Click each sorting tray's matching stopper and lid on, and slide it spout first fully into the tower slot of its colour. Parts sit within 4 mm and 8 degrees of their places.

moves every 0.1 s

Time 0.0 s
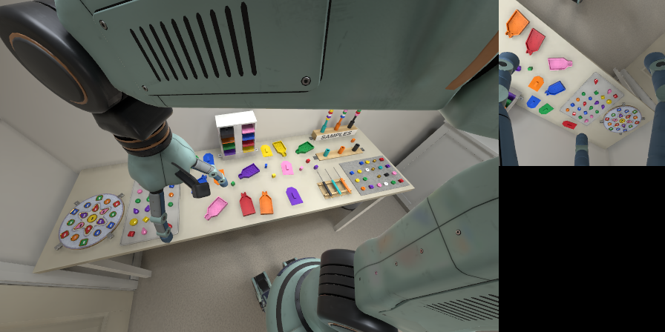C553 R468577291501600500407501464142t500418647i571541647m429541647e548506260

hold
R500503500
R500509499e500509501
R500516499e500519501
R501522499e500525501
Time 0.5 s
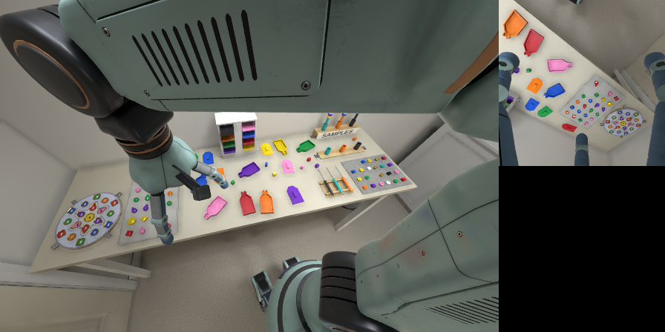C553 R468577290501600500407501464142t500418647i571541647m429541647e549505260

R501524499500500500500e500524501
R500525501e500523501
R499522501e500522501
R499519500e501521501
R500519500e501520501
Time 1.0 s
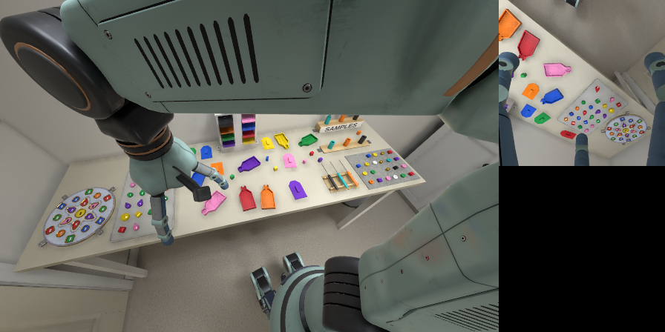C553 R468578290501600500407501464142t500418647i571541647m429541647e549505260

R500520501e501520501
R500521501e501520501
R500520500e501520501
R500514500e502519501
Re502513501
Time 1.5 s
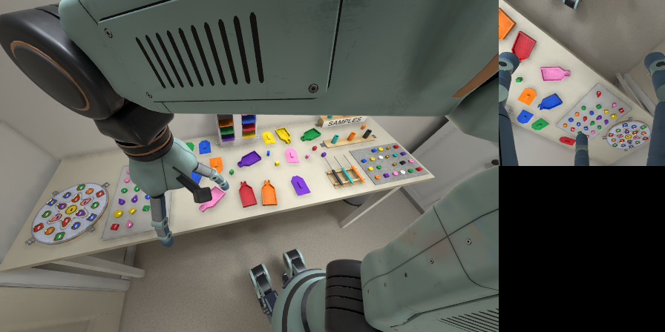C553 R469577289501600500407501464142t500418647i571541647m429541647e549505260

R500501500
hold
hold
hold
R504502503500503500500t500503500i497498500m503498500
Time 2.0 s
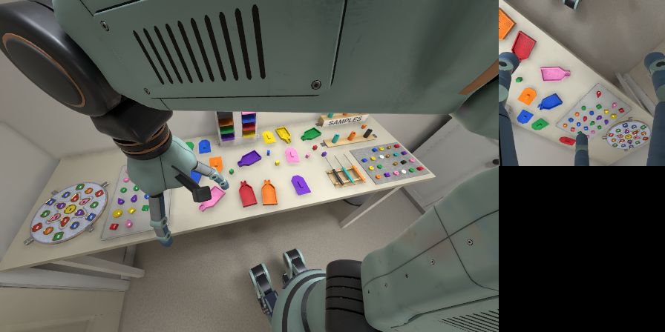C553 R469576289501600500406501465142t500418647i571541647m429541647e550506260

R509505507500507500500t500512500i490494500m510494500
R517508513501513500500i490494500m510494500
R524512520501520500500t500510499i491495499m509495499
R533516527500528500500t500507499i491495499m509495499
R541520532500533500500t500506500i490495500m510495500
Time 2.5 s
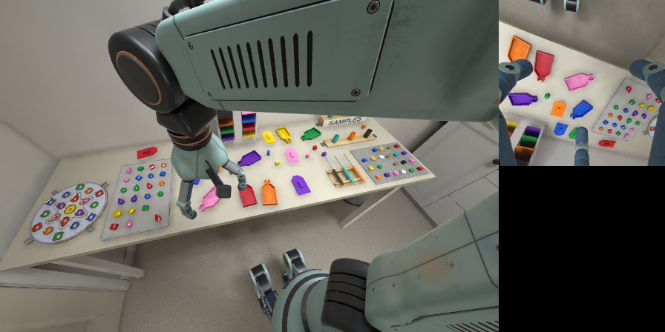C553 R482583299500600500400500501114t500434646i556532646m444532646e554506256

R545522535500536500500t500505500i489494500m511494500
R546522537501538500500t500506500i489494500m511494500
R547523537501538499500t500507500i490494500m510494500
R547523537501538499500t500508500i490494500m510494500
R547523538501539499500t500509500i490494500m510494500
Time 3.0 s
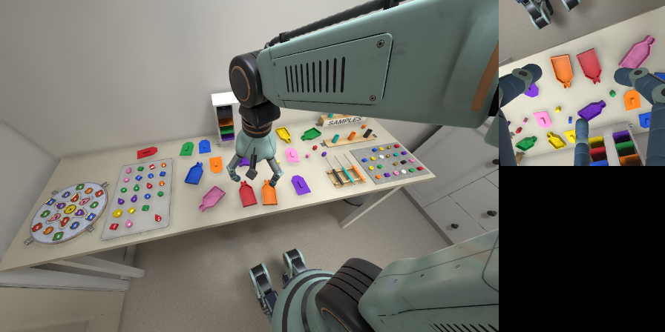C553 R507595319500600500425500566084t500444646i541524647m459524647e553505250

R547523537501538499500t500509500i490494500m510494500
R548523538500538499500t500509500i490494500m510494500
R548523538500538499500t500511500i491494500m509494500
R547523537501538499500t500512500i496497500m504497500
R547523537501538499500t500512500i496498500m504498500
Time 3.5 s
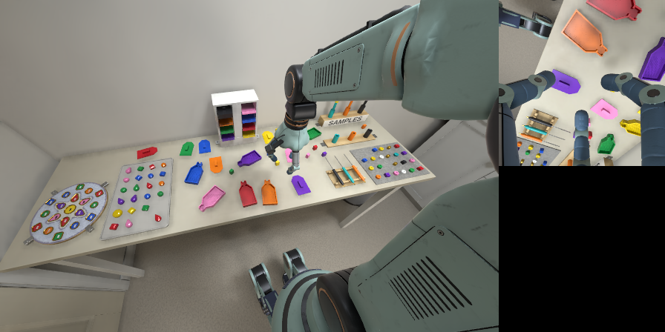C553 R533607338500600499487501599055t500460647i529516647m471516647e544506260

R546523537501538499500i499500500m501500500
R546524538500538499500t500506498i488493496m512493496
R547523538500538499500t500504500i499499500m501499500
R547523538501538499500t500509498i489494496m511494496
R548524538501538499500t500520493i479488489m521488489
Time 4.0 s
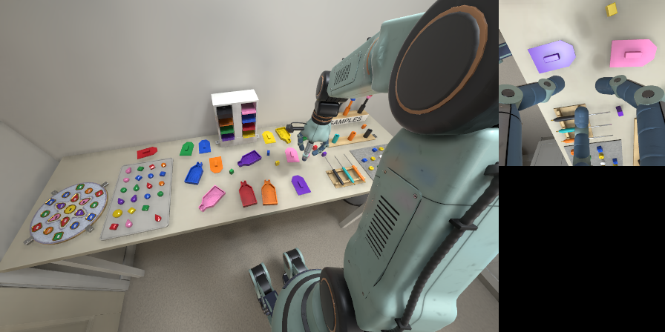C553 R559619358500600499555501583034t500472645i520512644m480512644e546513282

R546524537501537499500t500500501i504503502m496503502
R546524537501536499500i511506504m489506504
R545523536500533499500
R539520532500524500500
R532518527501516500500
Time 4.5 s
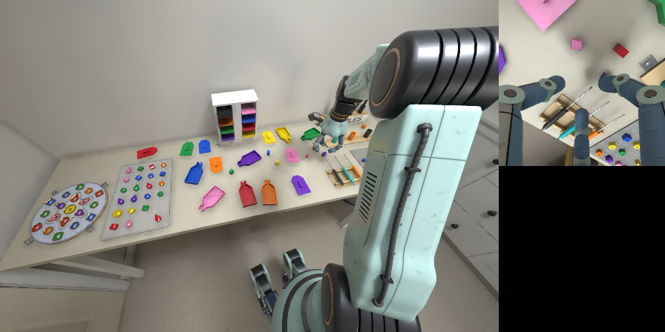C553 R582631376499600499591501541045t500470647i526515646m474515646e557526303

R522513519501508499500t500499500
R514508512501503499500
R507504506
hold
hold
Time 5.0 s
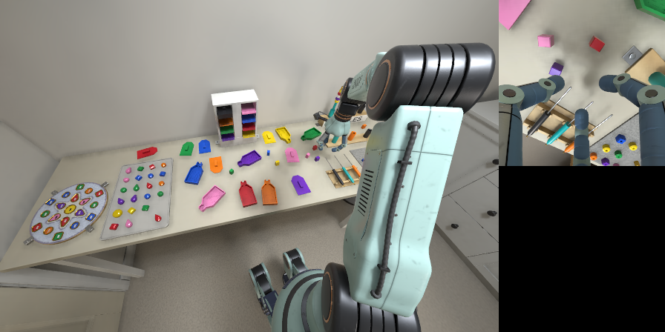C553 R588634380500600499593500536046t500469647i527515646m473515646e561531309

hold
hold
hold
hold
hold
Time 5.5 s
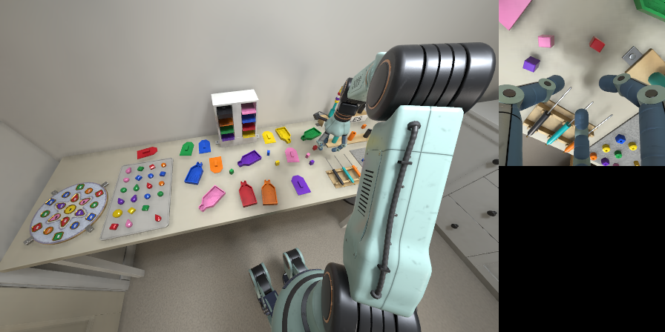C553 R588634380500600500593500536046t500469647i527515646m473515646e561531309

R498500499500503500500
R496500497501508500500
R493500494501515501500
R490500492502521502500
R487500490503527502500
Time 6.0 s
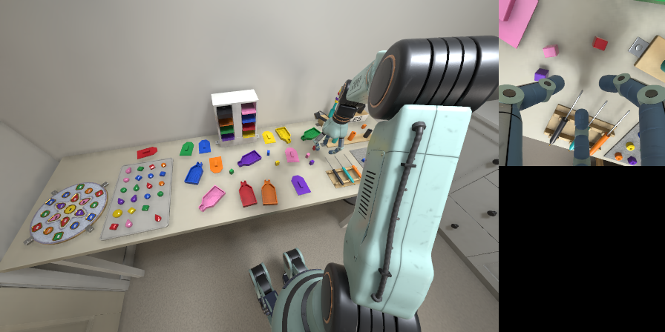C553 R584634378499600502599501511046t500469647i527515646m473515646e560529307

R485500488502531502500
R484499487502533503500
R484500487502533504500
R486500488502530504500
R488500490501524503500
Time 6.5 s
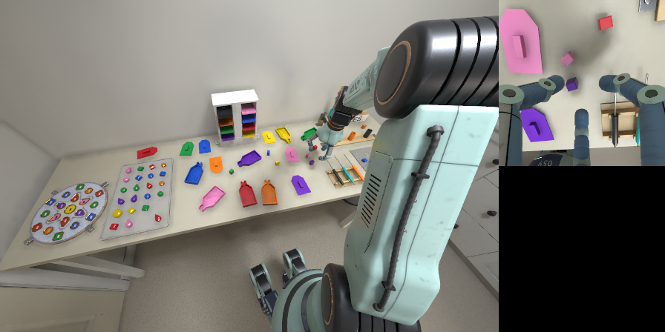C553 R576634371496600508589507454046t500469647i527515646m473515646e556523300

R492500493501517502500
R495500496501511502500
R498500499500505501500
hold
R500500500
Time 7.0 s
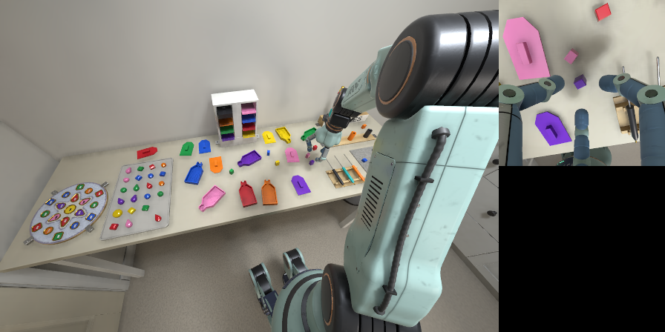C553 R574634370495599509581509443046t500469647i527515646m473515646e554521297

hold
R500501499t500506500i495498500m505498500
R500506499t500512500i490495500m510495500
R499513498500499500500t500512500i490494500m510494500
R499521497t500512500i490494500m510494500
R499525497t500505500i496497500m504497500
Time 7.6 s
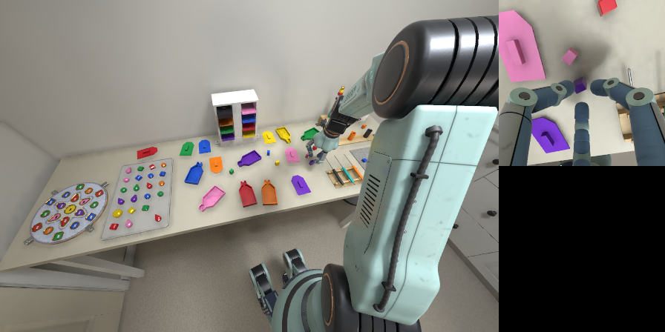C553 R573641369495599509582509443020t500483647i516509647m484509647e555523300

R499521498t500504500i496498500m504498500
R499514499t500502499i497498499m503499499
R499507500t500506498i493496497m507496497
Rt500502499i498499499m502499499
Rt500504498i496498498m504496498
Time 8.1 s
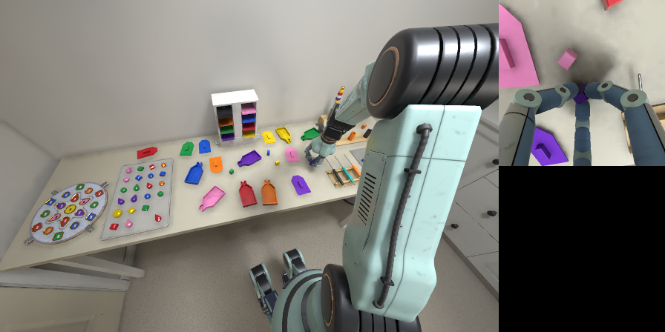C553 R573646369495599509582509443012t500486646i511506645m487509646e555525303

Rt500507497i494496497m508494496
Ri492495496m509493495
Rt500507497i493496496m509493495
Rt500505498i497499499m505495497
hold
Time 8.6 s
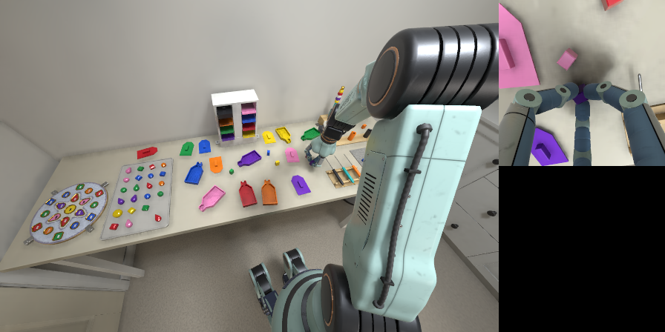C553 R573646369495599509582509443010t500487646i510506645m488508646e555525303

R500499500m505494497
R500493500
R500485500500499500500
R497473500500497500500
R491463501500494499500
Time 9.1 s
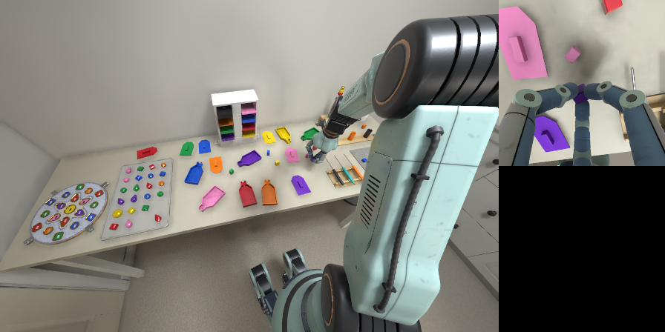C553 R572637369495599509584509446011t500487646i510506645m487508646e554522299

R480466500499488499500
R469474500499480498500
R457486501499471498500i496497497m506493496
R446495501498465498500t500505498i497498498m505494497
R442500500498462498500i496498498
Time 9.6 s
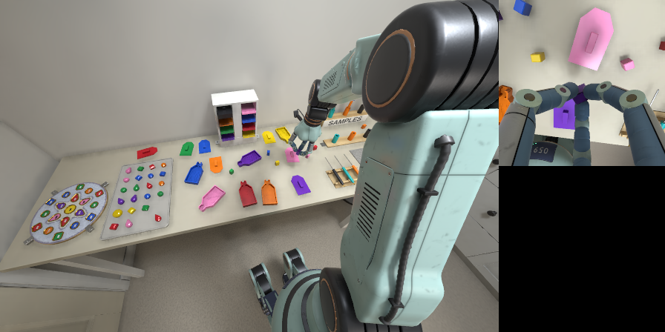C553 R550628369496600505600504492010t500487646i510505644m487508646e547519293

R442500500498462499500t500506497i496498498m507493496
R442500499498461499500t500507496i494497497m508493495
R442501500498461500500t500508496m509492495
R441501500498461501500
R442501500498462501500
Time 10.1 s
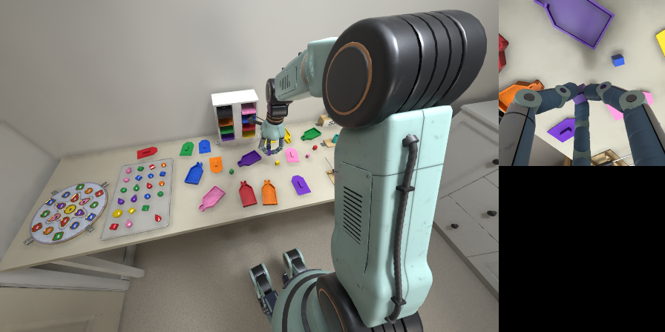C553 R519628369497600498579504561010t500487646i509506644m487507646e537521296

R442503500498463501500
R443507500499467502500
R450514500499476502500
R460519500499486502500t500506497i496497497m507493495
R473518500500493501500t500505498i497498498m506493496
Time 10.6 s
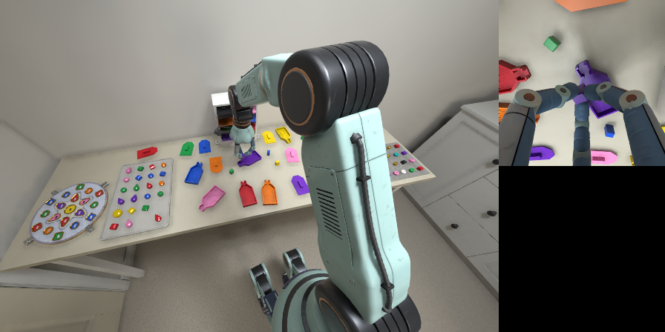C553 R492635369497600494544507590010t500487646i509505644m487507646e526529303

R485512500i498498499m505494497
R494506499
R498502500
hold
hold
R503504501499499501500
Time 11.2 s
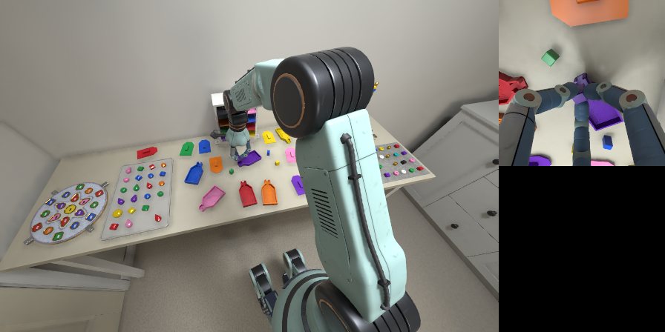C553 R490637369497600495543506590010t500486646i510505645m487507646e524531304

R505509502
R504513502499499501500
R502514500
R501512500
R500509500
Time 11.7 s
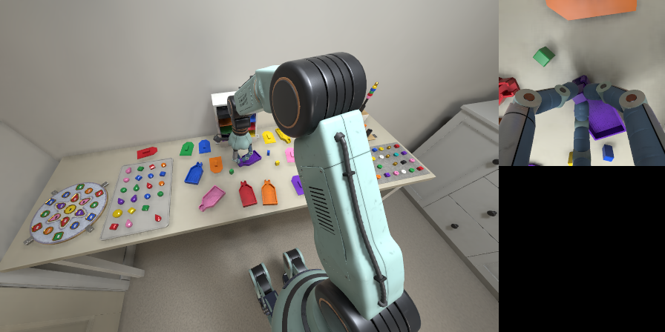C553 R491643370496600493542508591010t500486646i510505645m487507646e524534307

R500505500
hold
hold
Rt500504498i498499499m504495497
R500500500500499500500t500501499i499500499m501498499
Rt500499500i501501500m499501500
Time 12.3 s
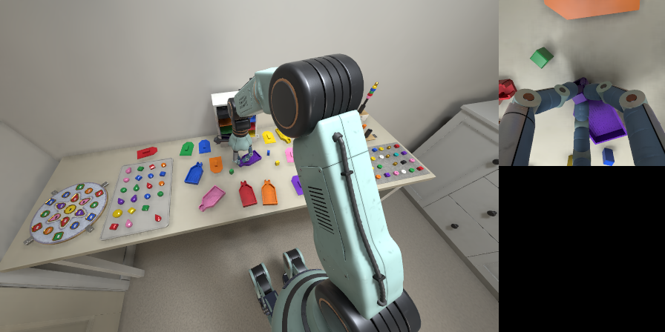C553 R491644370496600493541508591011t500486646i510506644m486508646e523534308

R500499500t500497500i503502500m497502500
R500495500t500496500i504502500m496502500
R500490500501501499500
R501490498504501497500t500497500i504502501m498501500
R501493497506500496500
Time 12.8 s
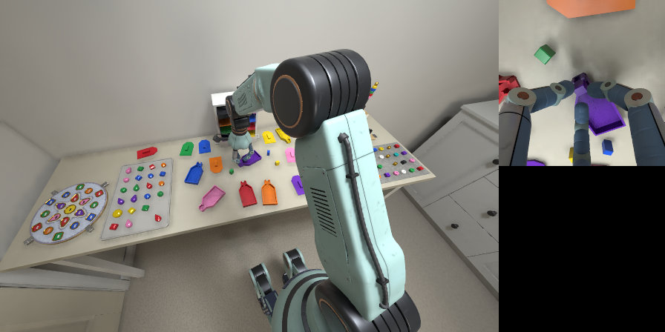C553 R492641369498600497542503591021t500481646i514508645m483510646e524532306

R500496498505499497500t500498500i503502501
R500499499502500499500i503501501
R501500500i502501501
hold
R500500500
hold
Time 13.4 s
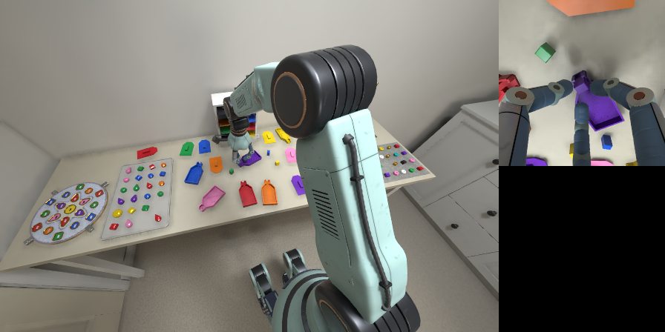C553 R492640369500600500542500591024t500480646i517510646m483510646e524531304

R500500499t500504500i497498500m504498500
R502500498
R502500498t500504500i496498500
Rt500504500i496498500m504498500
Rt500504500i496498500m504498500
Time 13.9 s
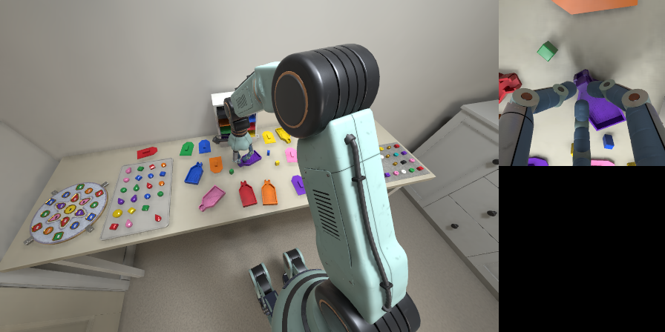C553 R492640368500600500542500591014t500485646i513507646m487507646e524530303

Rt500504500i496498500m504498500
Rt500504500i496498500m504498500
Rt500504500i496498500m504498500
R500502500t500504500i496498500m504498500
R500506500t500504500i496498500m504497500
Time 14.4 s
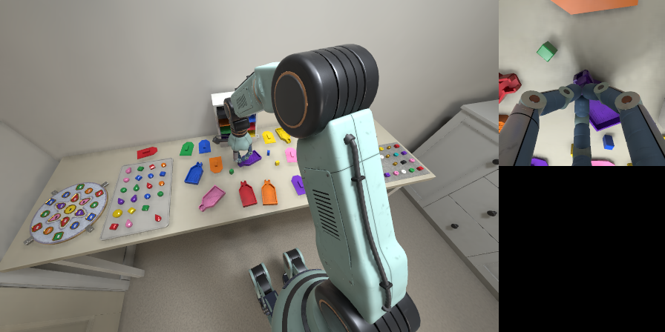C553 R492641368500600500542500591002t500491646i508505647m492505647e524530303

R500509500t500504500i496498500m504497500
R500510500t500504500i496498500
R500513500t500503498i496498498m505498497
R500517499m505498497
R500519499t500505496i493497496m508497495
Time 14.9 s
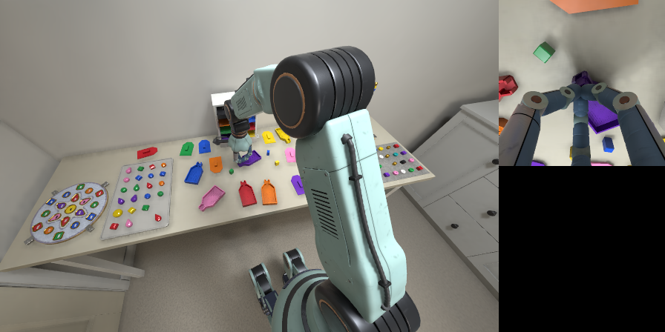C553 R492642369500600501542499591000t500491647i506503646m492503646e523531305

hold
R500515499i494497497
R500509499
R500503499
R499498499
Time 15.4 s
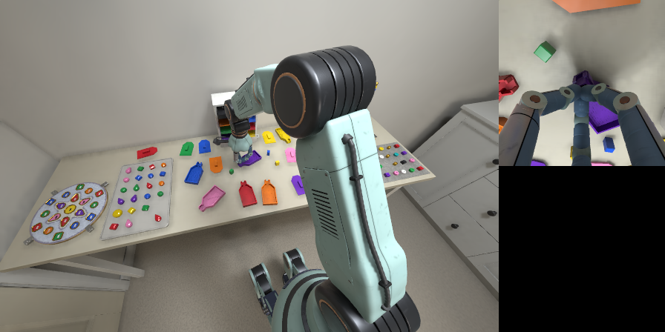C553 R492642368500600500542500591000t500492646i506503645m493503646e524531304

R499496500
R500496500i494497497
Rt500503501i498499501m503499501
hold
Rt500504500
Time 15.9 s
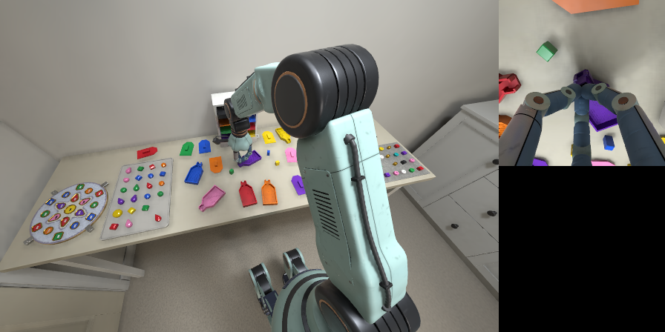C553 R492641368500600500542500591000t500492648i507504647m493504648e524530303

R502498499t500502499i499500500m501499499
R505494498t500492500i508505500m493504500
R512489494500498500500t500481499i517510499m483510499
R522485490500495500500t500478499i519511499m481511499
R534485484500490500500
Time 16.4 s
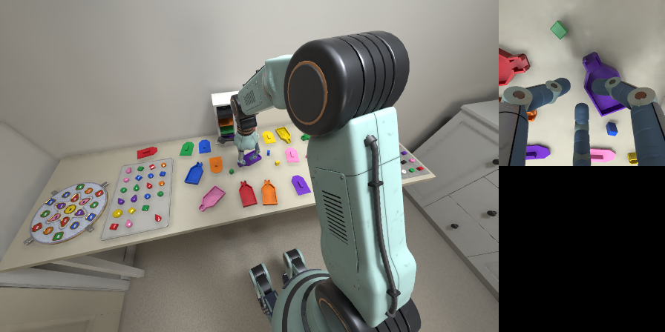C553 R500636365500600500537500593035t500473647i522512647m478512647e527526300

R543490480500485500500
R550495477500482500500
R553498475500480499500
R553500475500479499500
R552500475500479499500
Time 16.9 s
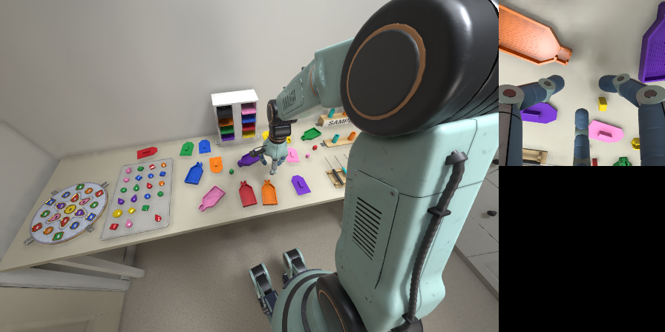C553 R527634352499600501502499600046t500469647i526515647m473515647e538516287

R552501476499480499500
R551504476499482499500
R546507479500486499500
R539510482500491499500
R529511486499495499500
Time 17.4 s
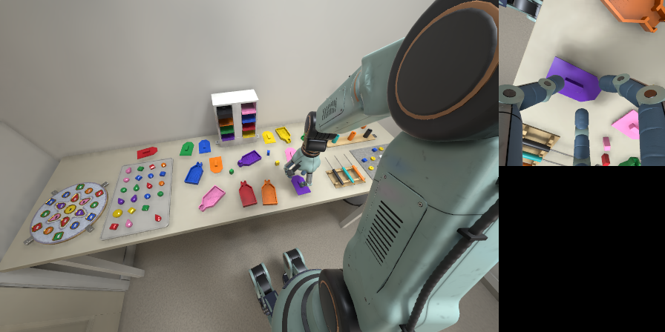C553 R551637340499600500476500597046t500469647i526515647m473515647e545512280

R519510491
R510506496500499499500
R504503499
hold
R500500500
hold
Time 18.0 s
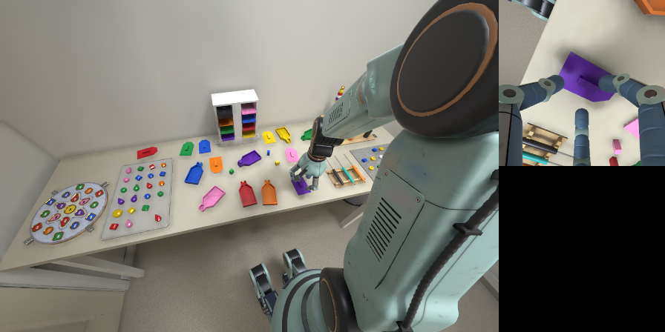C553 R555639338500600500474500597046t500469647i526515647m473515647e546512281

R500502500t500505500i496497500m505497500
R500506500
R500510500t500505500i496497500m505497500
R500513500t500505500i495498500m505497500
R500514500500499500500t500505500i495498500m505497500
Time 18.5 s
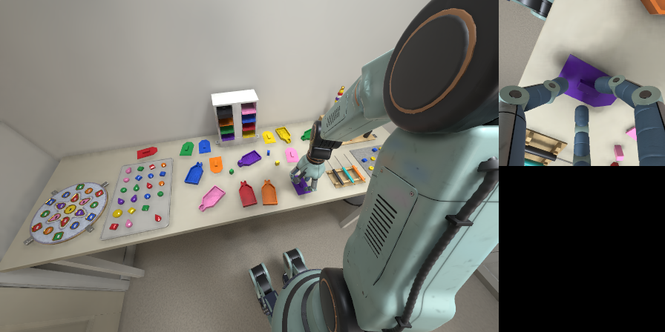C553 R555643338500600500474500597034t500475647i522512647m479512647e546514284

R500511500t500505500i495498500m505497500
R500507500t500505500i496497500m505497500
Rt500505500i496497500m505497500
R500501500t500505500i496497500m505497500
R500501500t500505500i495497500m505497500
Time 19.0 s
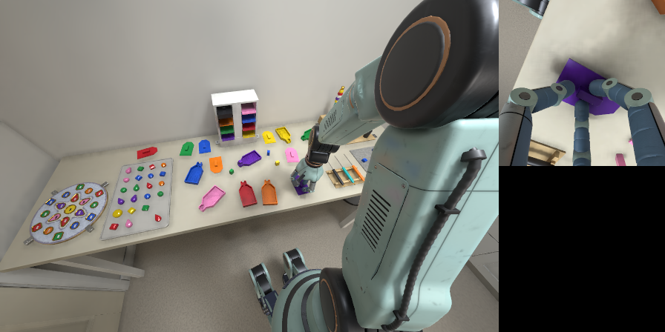C553 R555647338500600500474500596019t500483647i516509647m486508647e546515287

Rt500505500i495498500m505497500
R500501500t500505500i495497500m505497500
Rt500505500i499500499m501499499
Rt500502499i495498498m504498498
Rt500505497i491496495m509496495
Rt500507495i487493493m513493493
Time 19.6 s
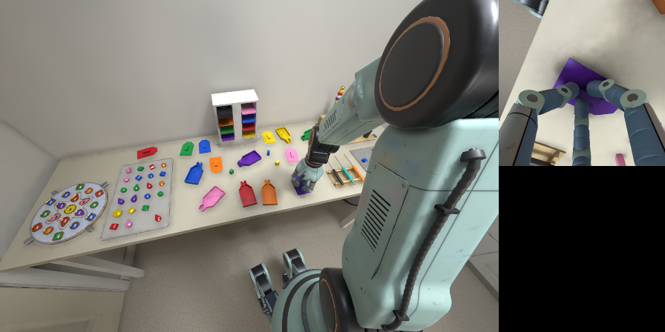C553 R555647338500600500474500596010t500488647i513507647m489506647e546515287

Rt500508496i487493493m513493493
R500497500
R500490500
R499479502500498500500
R496467504500495500500m512495493
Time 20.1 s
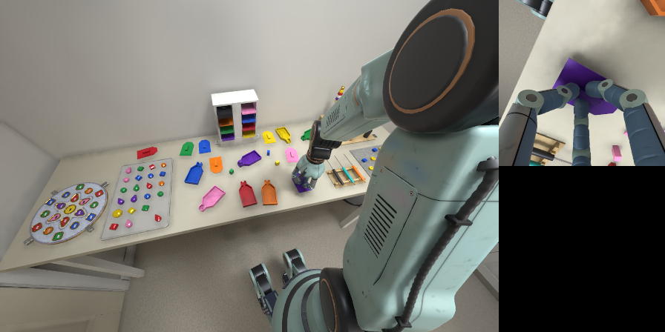C553 R554641339500600500471500596009t500488646i513506647m489505647e546513283

R490465508500487500500
R482473514500477500500
R475484520500469500500
R471493523500464500500
R470499524500462500500
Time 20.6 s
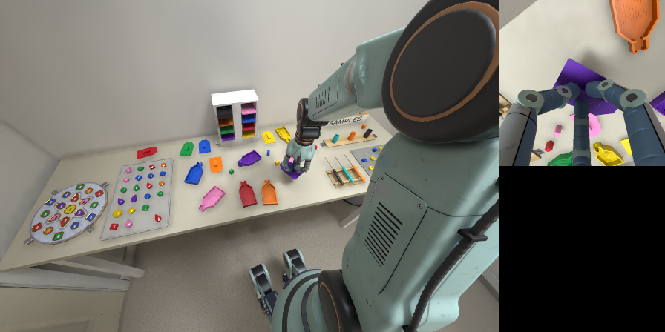C553 R543630348501600500428500569009t500488646i513506647m490505646e544512280

R470500524500461500500
R470501524500461500500
R470501524500461501500
R470500524500461501500
R469500525501461501500
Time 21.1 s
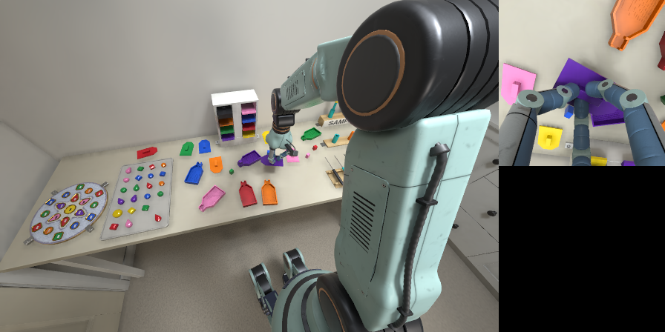C553 R526630362500600499400500502009t500488646i513506647m490505646e539518291

R468501525501461500500
R468502526501462500500
R468506526500467501500
R468512525500475501500
R473514521501485501500
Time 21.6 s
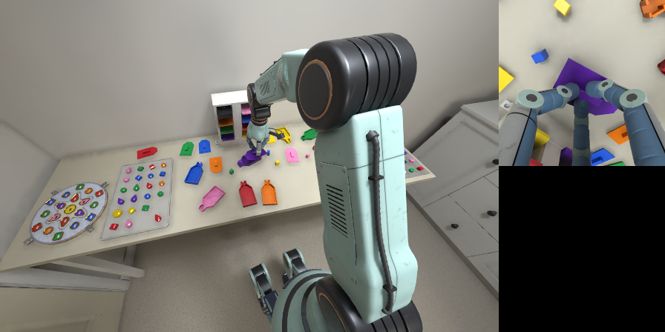C553 R509634375500600499416500446009t500488646i513506647m490505646e532527303

R483512514501494500500
R491507507t500508496i487495494m512495494
R497503502
R499500501501500501500
R500500500
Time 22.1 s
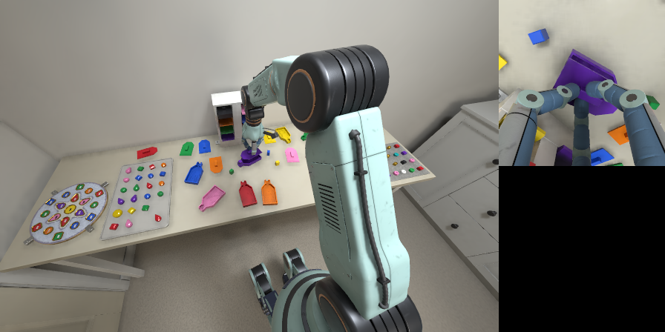C553 R505637379500600500418500443009t500489646i512507647m489505647e529531307

hold
R500502500499500500500
R499507501498499499500
R499511501498499499500
R499513501498499500500
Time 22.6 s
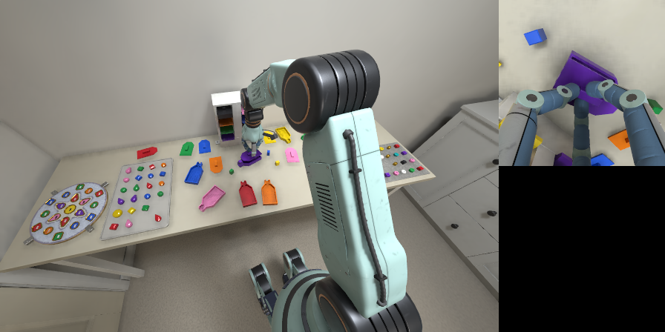C553 R505640379501600498418499442009t500489646i512507647m489505647e528533308

R499513500
R500513500
R500512500
R500511500t500507496m513496494
R500515500
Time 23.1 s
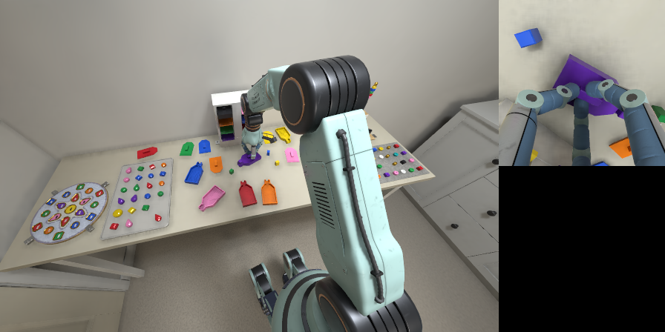C553 R505644379500600498419499442009t500488646i513506646m490505646e528536311

R500518500i488494494m512494494
R500519499
hold
R501516500499500499500
R501511500
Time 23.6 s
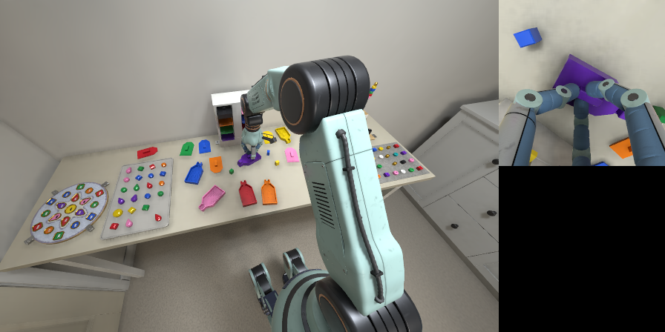C553 R505644380500600498419499442009t500488645i513506646m490505646e528536312

R501505500
R501500500
R500498500
R500498500
hold
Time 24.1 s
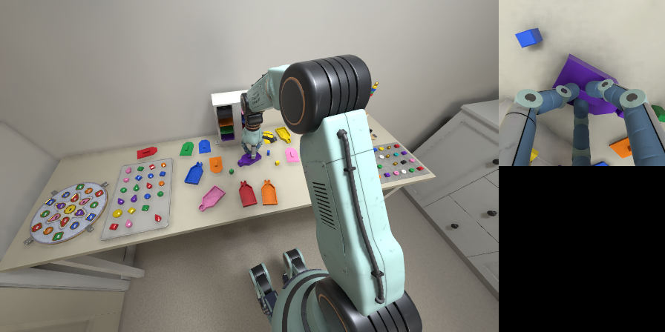C553 R505644379501600497419499442009t500488646i513506647m490505646e528536310

Rt500505498i491496496m509496496
hold
Rt500503499i495498498m505498498
Rt500500499i499500500m501500500
Rt500498500i502501500m498501500
Rt500496499i503502499m497502499
